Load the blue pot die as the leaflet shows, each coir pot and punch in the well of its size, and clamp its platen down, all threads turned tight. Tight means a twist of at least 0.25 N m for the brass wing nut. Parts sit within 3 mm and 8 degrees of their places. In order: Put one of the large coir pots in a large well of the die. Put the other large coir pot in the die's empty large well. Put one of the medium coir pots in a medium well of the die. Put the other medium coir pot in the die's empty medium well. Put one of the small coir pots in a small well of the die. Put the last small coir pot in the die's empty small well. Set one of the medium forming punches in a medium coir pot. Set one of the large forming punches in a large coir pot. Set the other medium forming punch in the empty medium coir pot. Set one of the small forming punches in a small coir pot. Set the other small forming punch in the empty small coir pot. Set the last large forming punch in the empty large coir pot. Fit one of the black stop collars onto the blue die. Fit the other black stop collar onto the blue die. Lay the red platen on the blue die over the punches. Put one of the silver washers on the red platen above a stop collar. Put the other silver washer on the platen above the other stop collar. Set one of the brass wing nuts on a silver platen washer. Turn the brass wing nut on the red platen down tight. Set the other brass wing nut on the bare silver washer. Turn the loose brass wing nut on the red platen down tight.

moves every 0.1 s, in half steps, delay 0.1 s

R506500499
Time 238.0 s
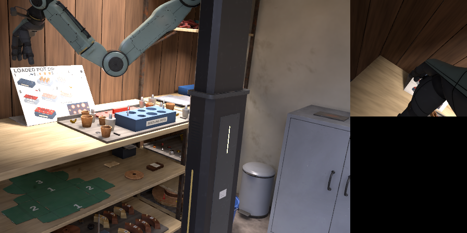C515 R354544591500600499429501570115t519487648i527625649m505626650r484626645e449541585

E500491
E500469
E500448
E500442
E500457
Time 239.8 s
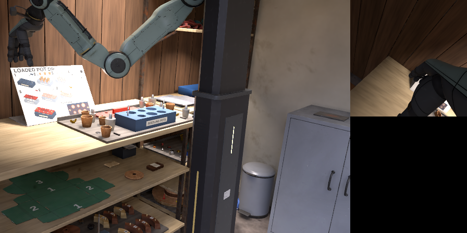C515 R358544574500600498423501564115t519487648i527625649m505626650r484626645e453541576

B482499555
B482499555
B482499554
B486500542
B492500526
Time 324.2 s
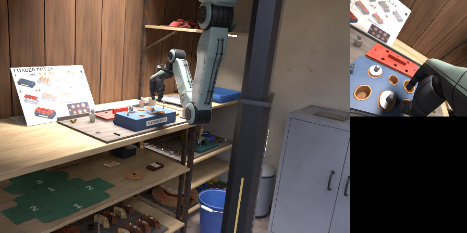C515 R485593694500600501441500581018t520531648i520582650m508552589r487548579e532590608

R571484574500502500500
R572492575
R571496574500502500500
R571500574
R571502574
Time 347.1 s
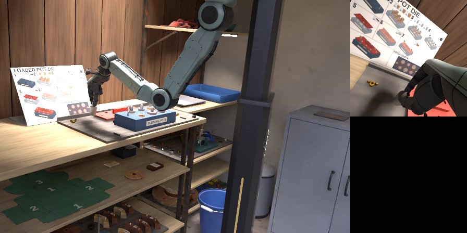C515 R405601679499600500445500584002t519540649i522570650m508553580r487549572e495578619

R583440491
R597458488501498497500m500501497r500501498
R604476487
R607488490
R609498489
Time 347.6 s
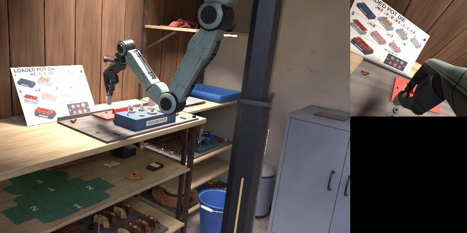C515 R428586677499600501445499583002t519540649i522570650m508554576r487551568e505583617

R609504489
R605508489497498499500
R597512488
R585520490
R566526493
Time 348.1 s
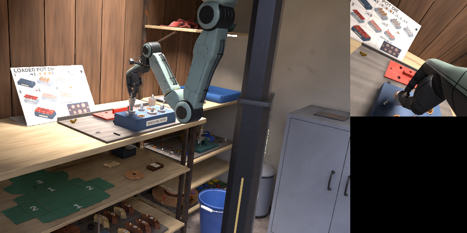C515 R457587674499600500444499583002t519540649i522570650m508554575r487551568e524589608

R540532495
R521532496501500497500
R508520498
hold
R500500500
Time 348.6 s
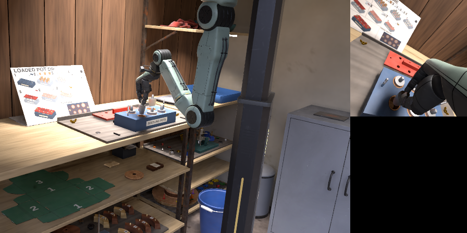C515 R467594673500600500444500583002t519540649i522570650m508554575r487551568e533590600

hold
R500502500
R501514502
R501526502
R500536500
R500538500
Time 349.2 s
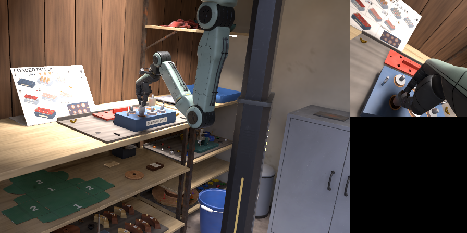C515 R467598673500600500444500583002t519540649i522570650m508554575r487551568e535591599

R500534500
R502526499
hold
R500502500
hold
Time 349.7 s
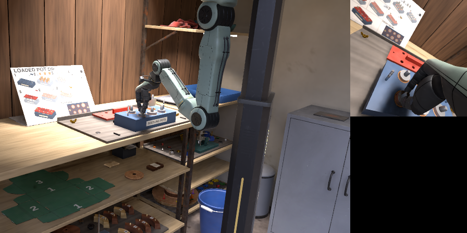C515 R467606673500600500444500583002t519540649i522570650m508554575r487551568e538591595

hold
R499500498t502509497i501491497r500501499
Rt500503499i500497499r500500499
Rt500499500i500501500r500499500
Rr500499501
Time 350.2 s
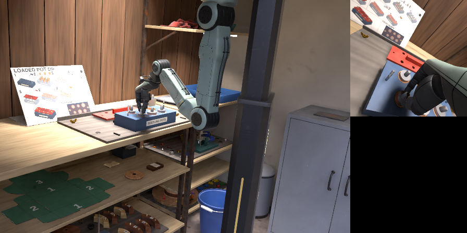C515 R467606673500600500444500583004t519540648i521570650m508554575r487551567e538591595

Rt500499500r500500501
Ri500501500
Rt500497500i500503500
Rt500494500i499508500m500498503r500499503
Rt500493500i498509500m500499505r500499506
Rm500499509r500498508
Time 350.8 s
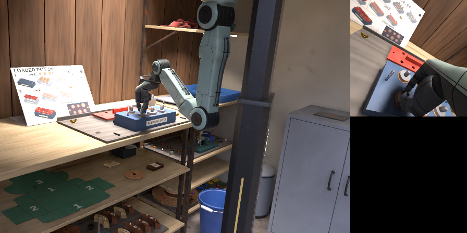C515 R467606673500600500444500583012t519534649i521577650m508553577r487550570e538591595

Rm500500508r500499506
Rr500499505
R500496500m500500503
R500480500m500500503
R501462502
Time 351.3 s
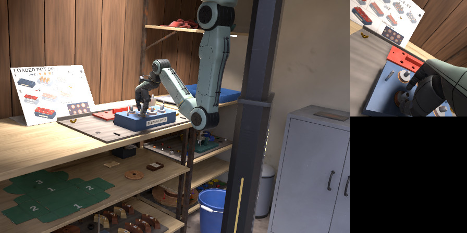C515 R467605673500600500444500583017t519531649i520582650m508552586r487548579e538591595

R500448518m500500502
R502442539
R505452567
R505464589499502498500
R506474600500504500500
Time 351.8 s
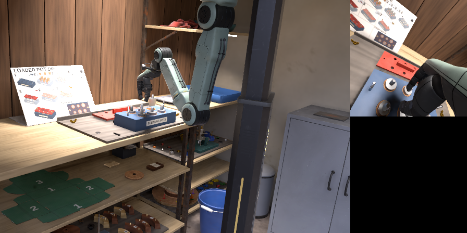C515 R468592684500600500444500583017t519531649i520582650m508552589r487548579e529590606

R505482603500504500500
R507490602
R507494602502504499500
R507498602
R506500605503504501500
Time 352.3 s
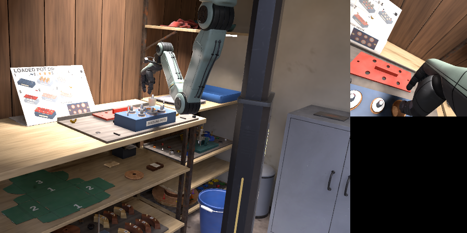C515 R470588713501600499447501585017t519531649i520582650m508552589r487548579e521584628

R506500605
R505500603503504501500
R505500603
R505500603503504501500
R505502603
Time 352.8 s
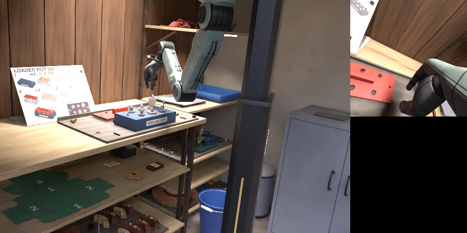C515 R472588739500600499449501586017t519531649i520582650m508552589r487548579e518574647

R507504602503504501500
R506504600
R505506598
R503510589503502501500
R503512580503504501500
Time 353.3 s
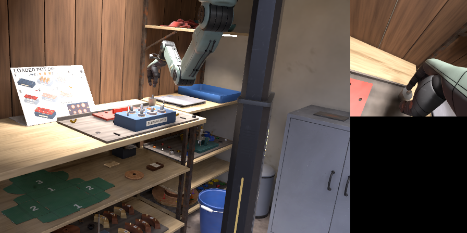C515 R474589770500600499451501587017t519531649i520582650m508552589r487548579e517558666

R502514571
R503520559504502500500
R500526545
R499532525
R498532510
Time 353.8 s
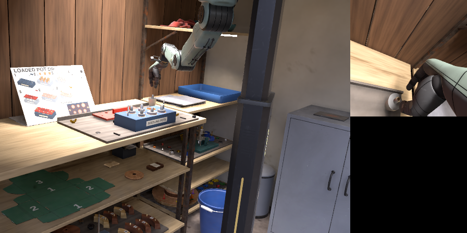C515 R475594787500600499453501588017t519531649i520582650m508552589r487548579e516542679

R496520502
R497506499
hold
hold
hold
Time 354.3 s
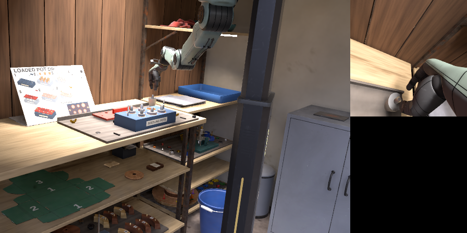C515 R475597788500600500453500588017t519531649i520582650m508552589r487548579e516540680

hold
hold
R499500498
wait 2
R500516500i500499500
R498532501t500502500i500497500
R498540501t501506499i501493499m500501499r500500499
R500540500t500501500i500498500m500501501r500500501
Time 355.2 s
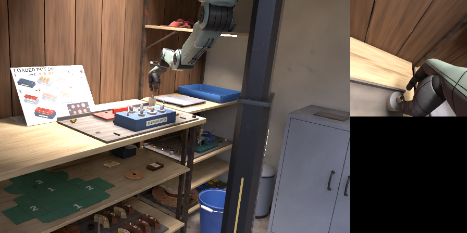C515 R475601788500600500453500588016t519531649i520581650m508552589r487548579e516540680

R502536499i500501500r500500501
R500526500
R499512498
hold
hold
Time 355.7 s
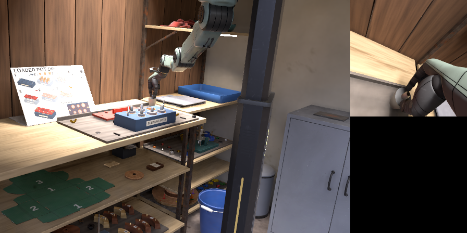C515 R475609788500600500453500588015t519533649i520579650m508553590r487548580e515538681

hold
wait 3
R501498502
hold
hold
hold
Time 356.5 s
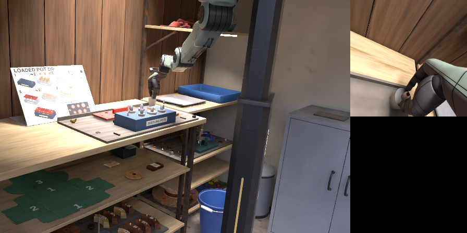C515 R475609788500600500453500588015t519532649i520579650m508553590r487548580e515538681

Rt500503500i500497500
R499500498t500505500i500495500
hold
Rt500504500i501495500
Rt500504500i501495500
Rt500504500i501495500
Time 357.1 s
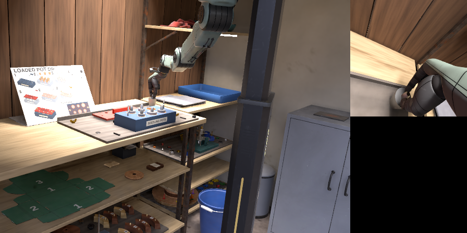C515 R475609788500600500453500588007t520537649i521574650m508553590r487548580e515538681

Rt500504500i500495500
Rt500502499i500497499m500500499r500500499
Rt501507498i501493497m500499497r500500497
Rt501511496i502488495m500499496r500500496
R500490500t501512496m500500496r500500496
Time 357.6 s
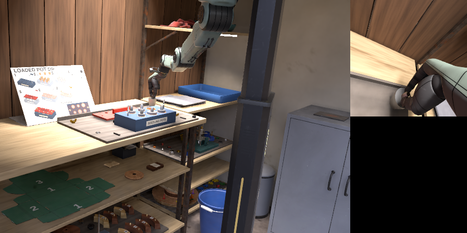C515 R475610788500600500453500588002t520540648i521570650m508552588r487548578e515538681

R499474498i502488496m500500496r500500496
R500452496m500500496r500500497
R502432490m500500496r500500497
R501428479m500500496r500501497
R500438464
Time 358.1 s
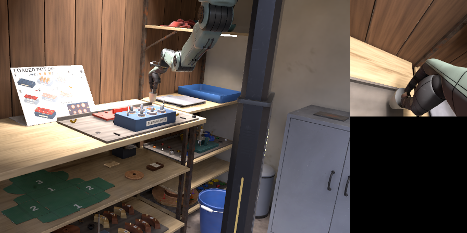C515 R475598787500600501453499588002t520541648i522570650m508553581r487548572e516542679

R500446455m500500496r500501497
R502452447
R504460437497502499500
R504470428m500501498r500502498
R501476419
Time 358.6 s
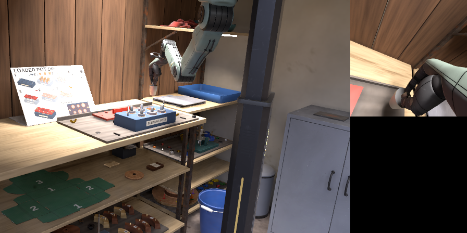C515 R475586774500600501453499588002t520541648i522570650m509553577r487550569e517554670

R501482410
R504488402
R504494397
R502500394497500499500
R502504394
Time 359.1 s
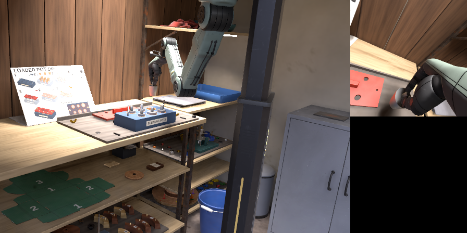C515 R476582746500600501454499589002t520541648i522570650m509554575r487552567e518570654

R504508397
R504510402497500499500
R503514413
R501520428
R501528450
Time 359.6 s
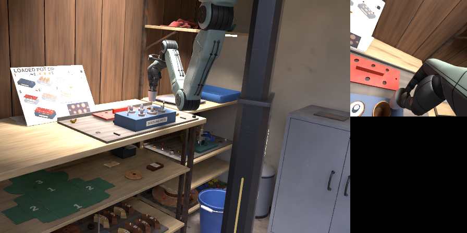C515 R477585722500600501454499589002t520541648i522570650m509554575r487552567e521581634

R500532473
R499524489
hold
hold
hold
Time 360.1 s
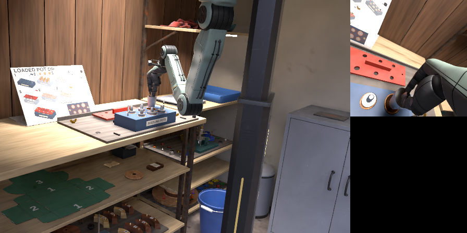C515 R477591714500600500454500589002t520541648i522570650m509554575r487552567e524585626

R501516497
R499534498
R499546498
R500550500
R500544500
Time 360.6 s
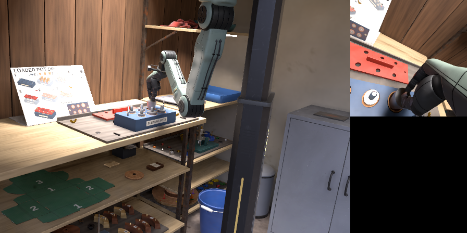C515 R477599714500600500454501589002t520541648i522570650m509554575r487552567e525586623

R500530500
R501516497
hold
hold
hold
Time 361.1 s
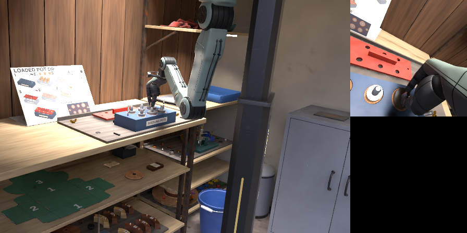C515 R477606714500600500454500589002t520541648i522570650m509554575r487552567e527587620

R500498500t501509498i501491498
Rt500503499i500497499
R500498500500502500500t500499500i500500499
hold
Ri500501500
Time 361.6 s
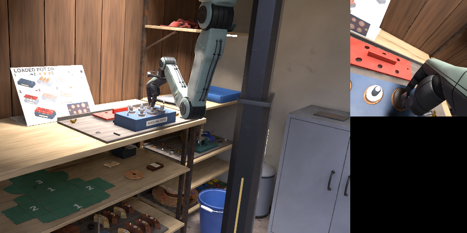C515 R477606714500600500455500589005t519539648i521571649m509554575r487552567e527587620

Rt500500499i500501500
Rt500497499i499503500
Rt500493500i499508500m500499503r500499503
Rt501490501i499510501m500499505r500499506
Rt500494501m499499509r500499506
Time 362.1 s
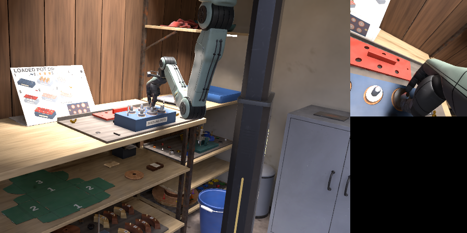C515 R477605714500600500455500589012t519534648i521577650m509553577r487551569e527587620

Rm499501506r500499507
Rm500500503r500499506
R500496500m500500503r500498505
R499482498m500500503
R503466501
